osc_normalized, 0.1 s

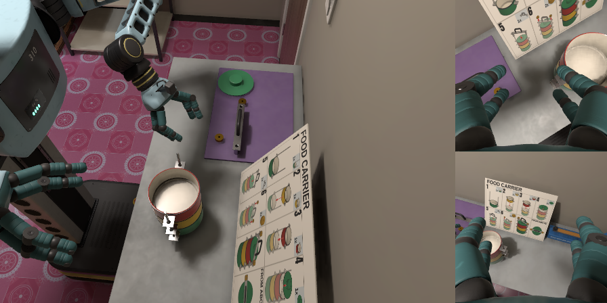R 371 -345 453, 87 17 -45, 25 -96 12, 112, tips 19 -66 131, 19 66 131, -19 66 131, -19 -66 131. L 458 -3 228, 59 -27 -76, -51 -86 -9, 64, tips 19 40 131, 19 -40 131, -19 -40 131, -19 40 131. Base. Camera 616 -524 916, -5 55 -83, 100 10 0

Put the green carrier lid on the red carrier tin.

[0.000, 0.000, 0.000, 0.000, 0.000, 0.000, -1.00, 0.000, 0.000, 0.000, 0.000, 0.000, 0.000, 0.000, 0.000, 0.000, 0.000, 0.000, 0.000, 0.067, 0.158, -0.028, -0.013, 0.000, 0.012, -0.15, 0.000, 0.000, 0.000, 0.000, 0.000, 0.000, 0.000, 0.000, 0.000, 0.000, 0.000, 0.000, 0.000, 0.000, 0.000]
